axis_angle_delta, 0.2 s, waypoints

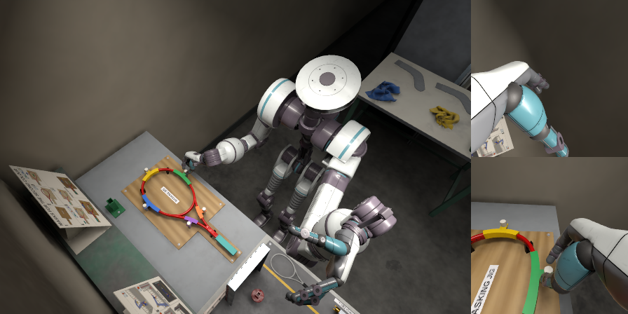R 430 -466 79, 43 -13 -89, -28 -96 0, 12, tips 22 35 153, 24 78 154, 9 56 79. L 713 324 906, 69 -71 16, -71 -63 31, 119, tips 21 14 152, 30 -130 154, 6 -130 154. Base. Camera 961 321 1596, -44 -35 -83, -68 73 5

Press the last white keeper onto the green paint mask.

right position: 0.0 -0.1 0.7; rotation: -0.04 0.98 0.17 0.1; gripper: 1.3; thumb: 0.0 -0.1 0.0; index: -0.1 0.3 0.0; middle: 0.0 -0.2 0.7
left position: 0.0 0.0 0.0; thumb: 0.0 0.0 0.0; index: 0.0 0.0 0.0; middle: 0.0 0.0 0.0
base: 0.0 0.0 0.0
